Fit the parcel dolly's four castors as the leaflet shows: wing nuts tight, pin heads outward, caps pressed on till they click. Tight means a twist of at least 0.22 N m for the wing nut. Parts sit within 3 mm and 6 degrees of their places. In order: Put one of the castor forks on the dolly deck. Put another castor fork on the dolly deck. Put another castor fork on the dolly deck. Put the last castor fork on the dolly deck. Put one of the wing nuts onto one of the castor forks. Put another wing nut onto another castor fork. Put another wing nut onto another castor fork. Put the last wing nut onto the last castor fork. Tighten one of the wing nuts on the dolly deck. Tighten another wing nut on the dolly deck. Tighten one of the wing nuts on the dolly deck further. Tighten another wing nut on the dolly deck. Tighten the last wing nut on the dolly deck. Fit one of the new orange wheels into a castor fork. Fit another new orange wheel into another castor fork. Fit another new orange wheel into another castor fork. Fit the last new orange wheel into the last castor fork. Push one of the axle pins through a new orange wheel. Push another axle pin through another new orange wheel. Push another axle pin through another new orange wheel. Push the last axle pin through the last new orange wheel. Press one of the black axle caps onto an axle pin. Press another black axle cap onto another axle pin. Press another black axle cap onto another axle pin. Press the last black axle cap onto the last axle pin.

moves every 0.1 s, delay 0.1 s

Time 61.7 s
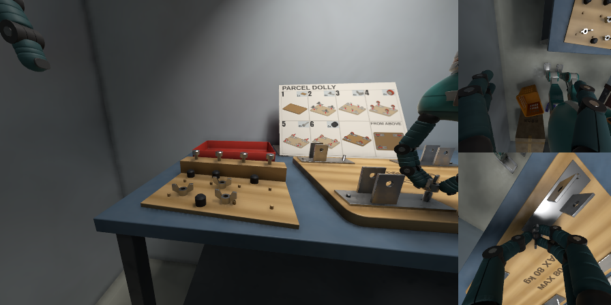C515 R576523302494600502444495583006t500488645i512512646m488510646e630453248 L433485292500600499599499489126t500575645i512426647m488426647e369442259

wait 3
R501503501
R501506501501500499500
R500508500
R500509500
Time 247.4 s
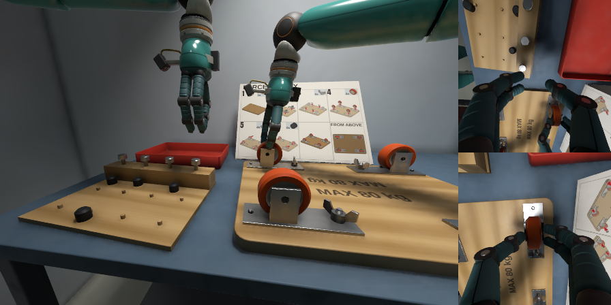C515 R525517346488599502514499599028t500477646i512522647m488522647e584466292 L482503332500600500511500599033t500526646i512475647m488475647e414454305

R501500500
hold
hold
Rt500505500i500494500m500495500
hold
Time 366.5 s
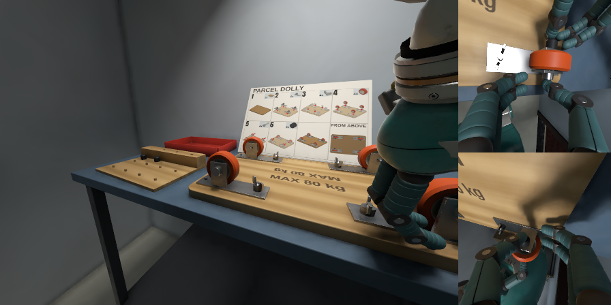C515 R573525297456579459588530464023t500478646i512518647m488519647e628482253 L553525283547587516585460465022t500520645i512481646m488481647e473425292

R497501492499500500500 L503500508
R496501490t500503500 L504499510
R495501488 L504499513
R494501486t500503500 L505498516t500500501
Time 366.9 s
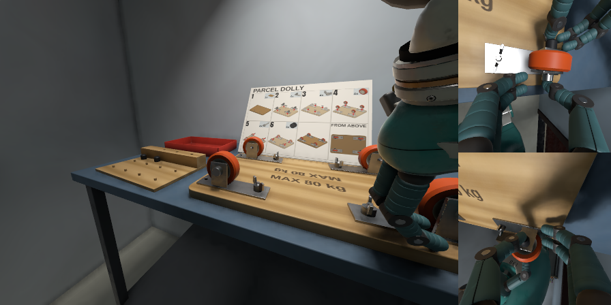C515 R573525296455580460587529460023t500478645i512518647m488519647e629481251 L554525283548587514584460464022t500520645i512481646m488481647e474426292

R494502485t500503500 L505498517
R494502484t500503500 L505498518
Rt500503500
hold
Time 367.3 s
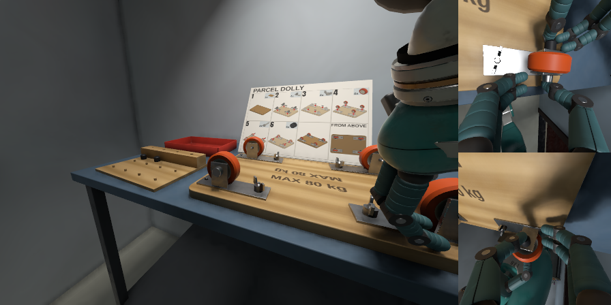C515 R572524295454580462586529459022t500479645i512518647m488519647e630480250 L555525283548587512583459462021t500519645i512481646m488481647e474426292

Rt500503501 Lt500501502
Rt500503501
Rt500503501 Lt500501502
hold
hold
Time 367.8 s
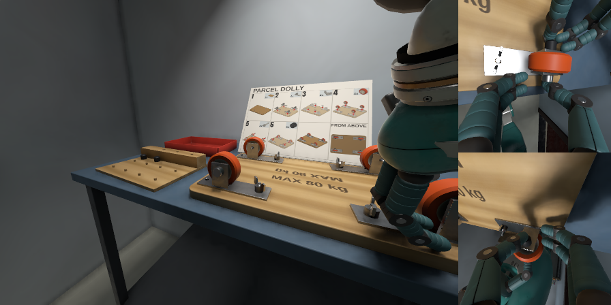C515 R572524295454580462586529458021t500481645i512518647m488519647e630480250 L555525283548587512583459462022t500520646i512481646m488481647e474426292

R495503486 L504499518t500501501
R497503490t500501501 L502499515
R499503495 L500498510
R500503500t500501501 L499498506e501498498
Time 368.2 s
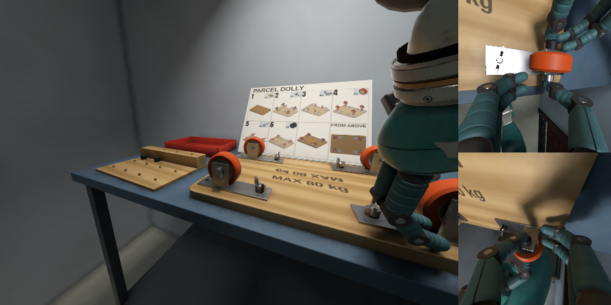C515 R573524296454580461586529459021t500481646i512518647m488519647e629480250 L554525283548587513583460462024t500522646i512481646m488481647e473426292

R501502503t500501500 L498499502t500498500e501498498
R502501505 L497499499t500497499e500499499
R503501506 L497500497e500500500
Rt500499499 L498500496t500497499
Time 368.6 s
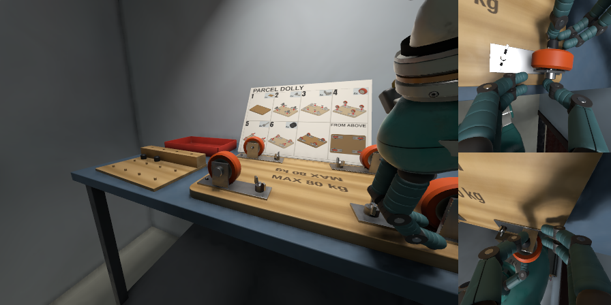C515 R573525297455579458588529462020t500482646i512518647m488519647e628481253 L553524283547587516585460464023t500521646i512481646m488481647e473425292

Lt500499499
R500500500t500498500
Rt500499500 Lt500501500
R500498501 L500498500t500501500
R500489501 L498485500500500501500
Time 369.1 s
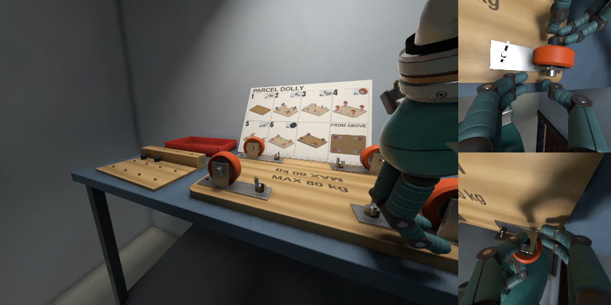C515 R574525298456579458588529462021t500480645i512518647m488519647e627482254 L553524282547587516585460465021t500519645i512481646m488481647e473425292

R501480501 L495471502499500502500
R501475501e501483502 L485464509499499503500m500501500e471479498
R500477500e502480501 L474465517499499504500t500499500e459486506
R499485500e501487500 L465472526498499505500
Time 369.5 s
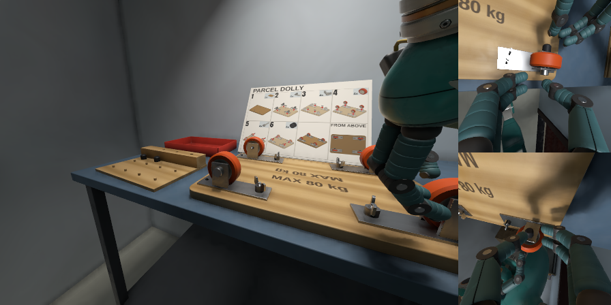C515 R574518299456579458588530463021t500480645i512518647m488519647e628477254 L550514284545588515586462466022t500520645i512481646m488481647e467417290

L460479530498499506500
L458487531499499506500
L457492531499499506500
L457495532499499506500
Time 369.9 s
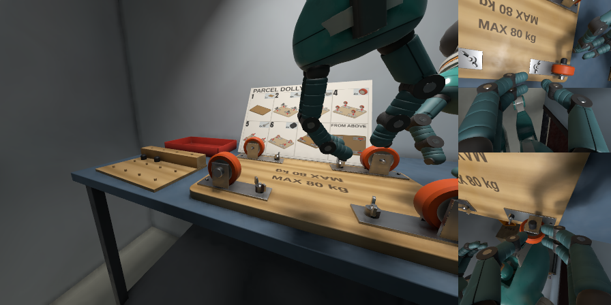C515 R574514298456579458588529462021t500480645i512518647m488519647e628474254 L533504295538591514589467468021t500519645i512481646m488482647e446415293

L457497532499500506500
L457499533499499506500
L457500533499499506500e466508499
L457501533499499505500e469508497
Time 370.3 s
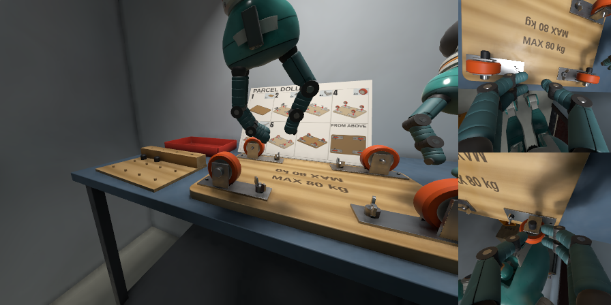C515 R574514298456579458588529462021t500480645i512518647m488519647e628474254 L513503309531594512592474470021t500519645i512481646m488482647e428419295

L457503533499499506500e471509497
L457504532499499506500e474510497
L457504532499499506500e477510497
L457505532499499506500e481510498
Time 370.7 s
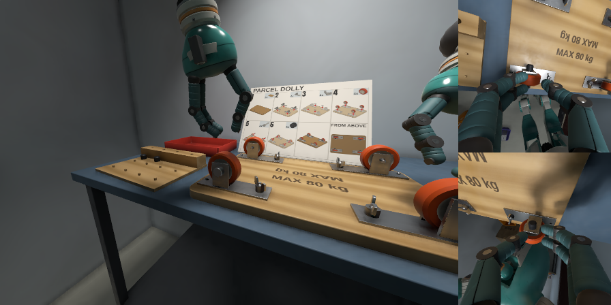C515 R574514298456579458588529462021t500480645i512518647m488519647e628474254 L494504323523597511594481471021t500519645i512481646m488482647e415423294

L457506533499499506500e483510498
L458507533499499505500e487510499
L458509532498499505500e488510499
L458507532499499506500
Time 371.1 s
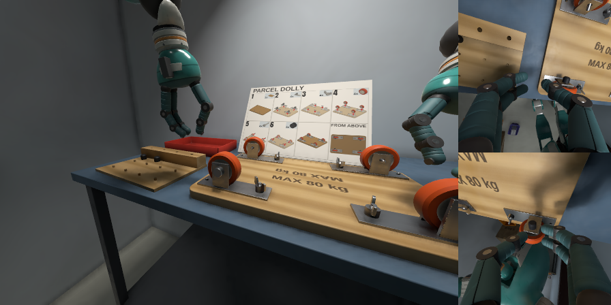C515 R574514298456579458588529462021t500480645i512518647m488519647e628474254 L474507337515598509595488473021t500519645i512481646m488482647e407428293

L457509532499499506500
L458510532499499506500
L458511531499499506500
L459511531499499506500
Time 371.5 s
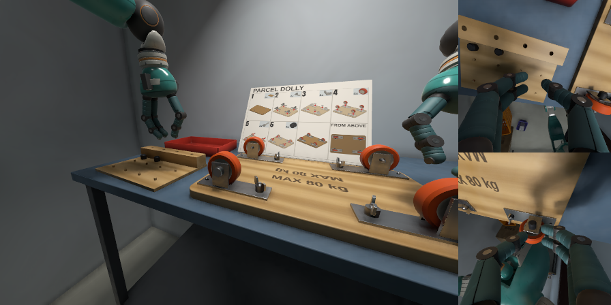C515 R574514298456579458588529463021t500480645i512518647m488519647e628474254 L455511351507600506596495474021t500519645i512481646m488482647e404433294

L459512531500499505500e505511508
L460514531500499505500
L462515529499499505500
L469515523499499505500
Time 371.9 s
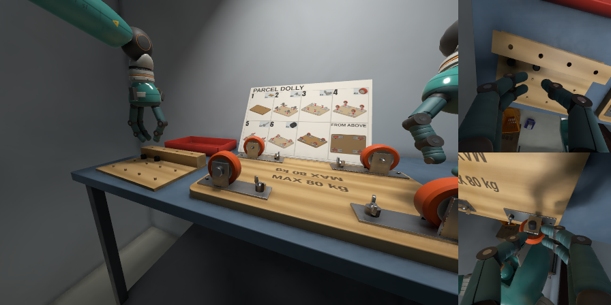C515 R574514298456579458588529462021t500480645i512518647m488519647e628474254 L437516364499600505597502476021t500519645i512481646m488482647e405439297

L479514516
L490508508501500502500
hold
hold
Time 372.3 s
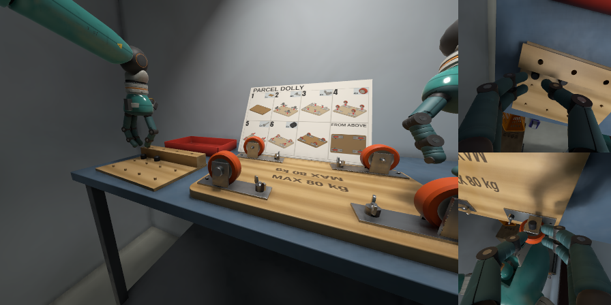C515 R574514298456579458588529463021t500480645i512518647m488519647e628474254 L427521371495600504597506476021t500519645i512481646m488482647e408445301

L500500500
hold
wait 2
L498504496499499500500
L497509493499498499500
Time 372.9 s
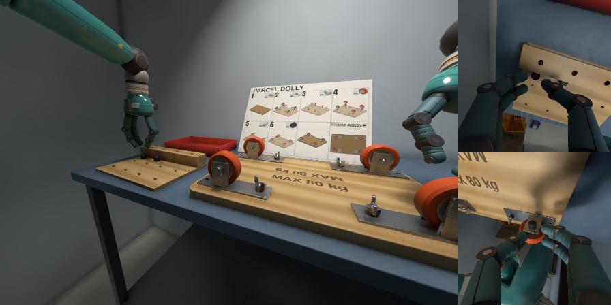C515 R574514298456579458588529462021t500480645i512518647m488519647e628474254 L427521371494600504597507476021t500519645i512481646m488482647e408445301

L498516495500498499500
L500520499500499500500
L500518500
L500512500
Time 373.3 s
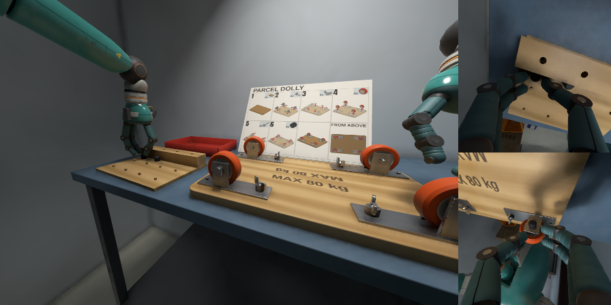C515 R574514298456579458588529462021t500480645i512518647m488519647e628474254 L426529369495600503597506479021t500519645i512481646m488482647e407447301

L500505500
L500502500
Lt500501500
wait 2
Lt500496500i500504500m500505500
hold
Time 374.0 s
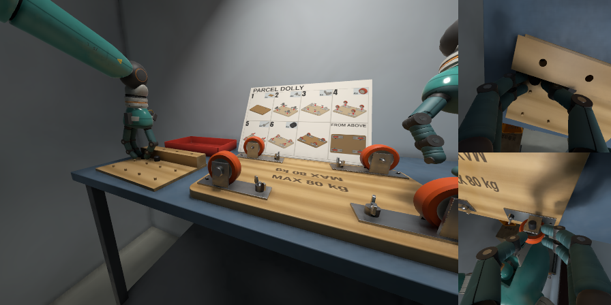C515 R574514298456579458588529462021t500480645i512518647m488519647e628474254 L426531370495600504597506478020t500519645i512481646m488482647e407449301

Li500504500m500505500
Lt500496500i500505500m500505500
Lt500501500i500500501m500505500
Li500499500m500505500
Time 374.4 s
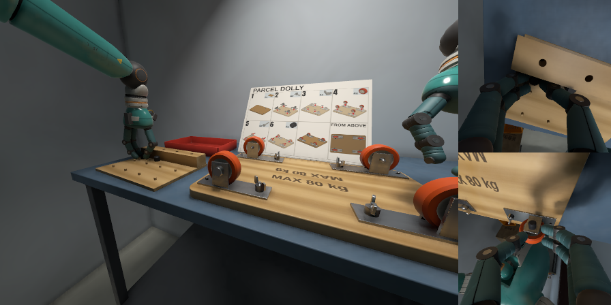C515 R574514298456579458588529462021t500480645i512518647m488519647e628474254 L426531370495600504597506479012t500516645i512485647m488487647e407449301

Lm500506499
Lm500506500
Lt500498500i500504499m500501499
Lt500495498i500506498m500502498
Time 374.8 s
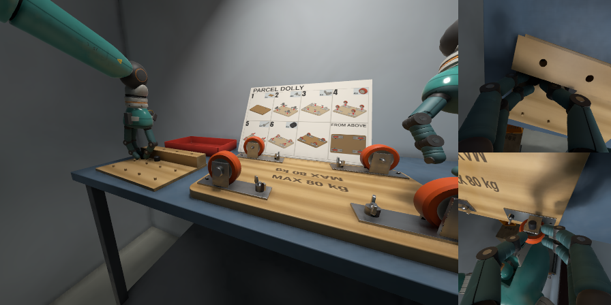C515 R574514298456579458588529462021t500480645i512518647m488519647e628474254 L426531370495600504597506479010t500516645i512484647m488494646e407449301

Lt500492497i500509497m500504497
hold
Lt500494498
Lm500501500
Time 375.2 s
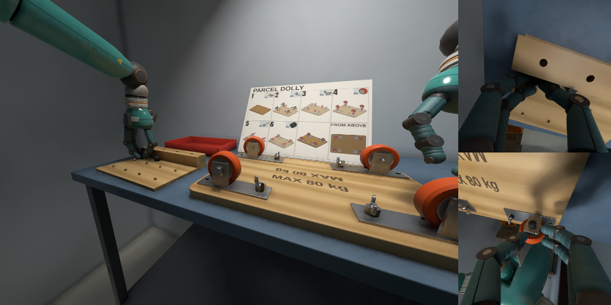C515 R574514298456579458588529462021t500480645i512518647m488519647e628474254 L426531370495600503597506479005t500514644i512485646m488497644e407449301

hold
hold
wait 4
L498496496
L496493493
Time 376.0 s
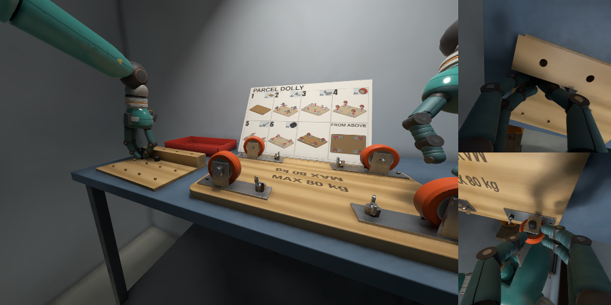C515 R574514298456579458588529462021t500480645i512518647m488519647e628474254 L426531369495600503597506478005t500514644i512485646m488498644e407449301

R500500500 L496498494
L497505496
L499506498
hold
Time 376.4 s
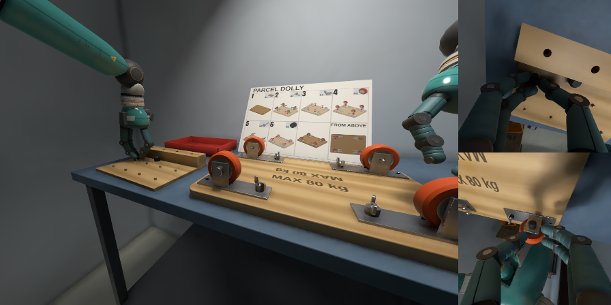C515 R574514298456579458588529462021t500480645i512518647m488519647e628474254 L424531367494600504597506479004t500514644i512485646m488499643e404448299

hold
Lt500496499i500506498
Lt500499499i500502499m500499500
Lt500501500i500499500
Lt500502500i500498500m500497500
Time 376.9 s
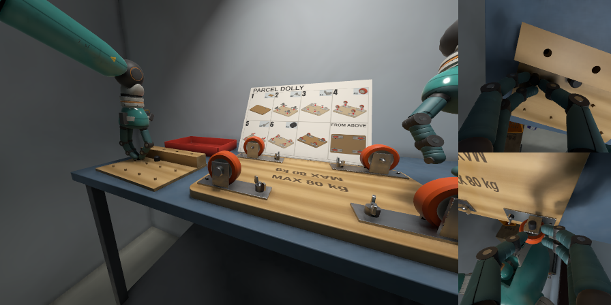C515 R574514298456579458588529462021t500480645i512518647m488519647e628474254 L424531367494600504597506479005t500514644i512485646m488499643e404448299

Lt500503500i500497500m500496501
Lt500504500i500496500m500494501
hold
Li500499500m500494502
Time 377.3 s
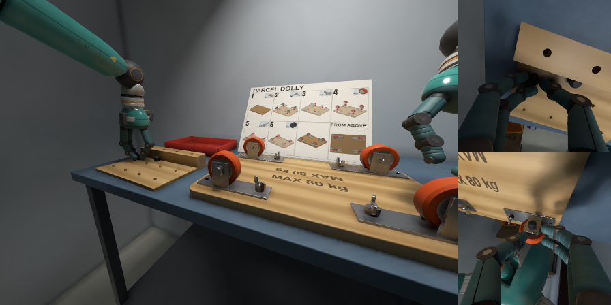C515 R574514298456579458588529463021t500480645i512518647m488519647e628474254 L424531367495600503597506479010t500517644i512482647m488498642e404448299

Lm500494502
Lt500501500m500493503
Lt500499500
Lt500498500m500492503
hold
Lm500492503
L499499500500499500500m500493503
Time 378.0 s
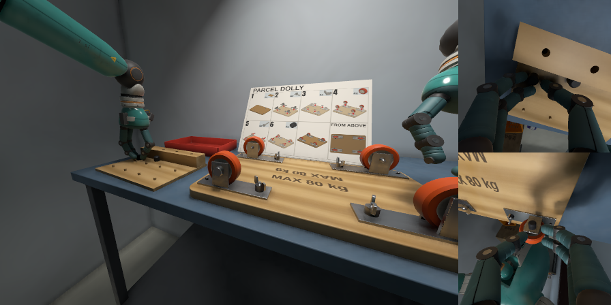C515 R574514298456579458588529463021t500480645i512518647m488519647e628474254 L424531367495600503597506479013t500518644i512481647m488495643e404448299

L499490500501495499500m500493503
L499480500502489497500
L500480500504480495500t500501501m500493501e494485492
L500487499504472493500t500502501
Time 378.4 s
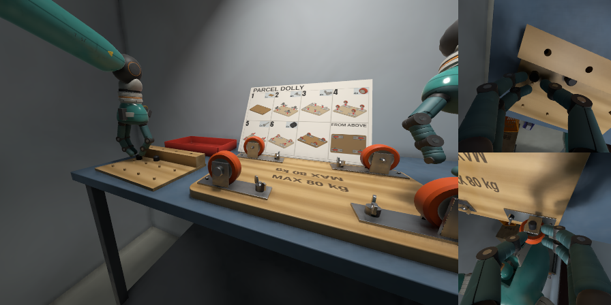C515 R574514298456579458588529462021t500480645i512518647m488519647e628474254 L424526367496600505599504487016t500517644i512481647m488488645e403446298

L499490500504469492500t500503501m500495501
L499490500504468491500m500497501
L499489500503468491500m500497500
L499490499502468490500m500498500
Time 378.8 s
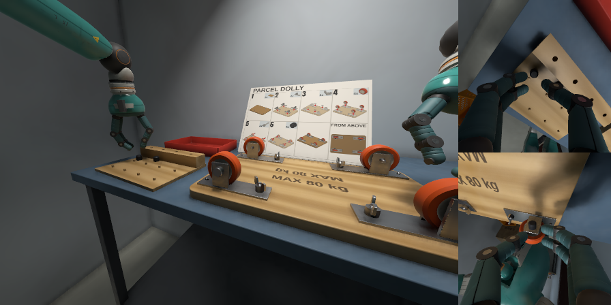C515 R574514298456579458588529462021t500480645i512518647m488519647e628474254 L424521367505599511595492532021t500520645i512481647m488483646e398441294

L499490499502468490500
L499490500501468490500
L500490500500469489500e493492491
L499490500500469488500
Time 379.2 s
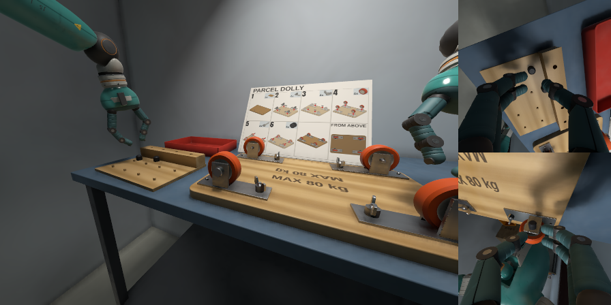C515 R574514298456579458588529462021t500480645i512518647m488519647e628474254 L424517367513598517567479572022t500520645i512481647m488481646e394439290

L499490499499469487500
L499491499498469487500
L500490499497470487500
L500490500497470486500
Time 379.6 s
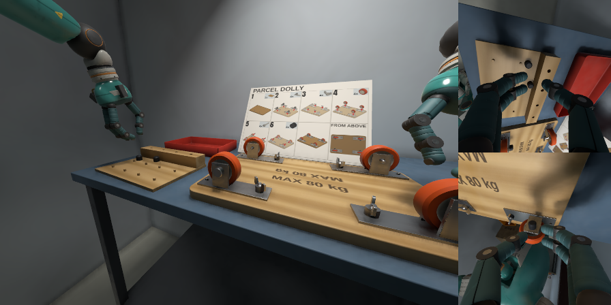C515 R574514298456579458588529462021t500480645i512518647m488519647e628474254 L424512367521595524522472593022t500520645i512481647m488481646e390437285

L499491499496470485500
L499490499495470485500
L499490500495470485500
L500490500494471484500
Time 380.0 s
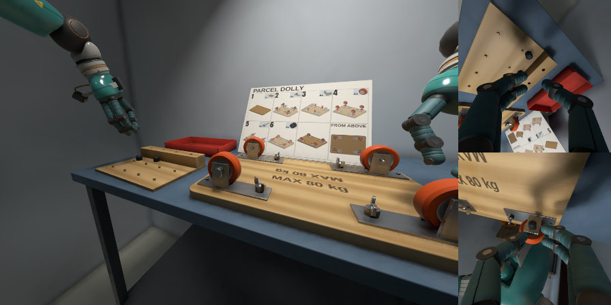C515 R574514298456579458588529462021t500480645i512518647m488519647e628474254 L424508366530591530472479594022t500520645i512481647m488481646e386436281

L499490499493472484500
L499491499494474485500
L500495499496484490500
L500498500
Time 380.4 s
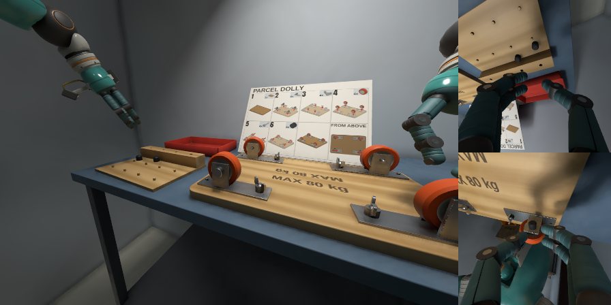C515 R574514298456579458588529462021t500480645i512518647m488519647e628474254 L424504366537586536433498574022t500520645i512481647m488481646e382436277

hold
hold
L499497499496489493500
L499494499493477485500
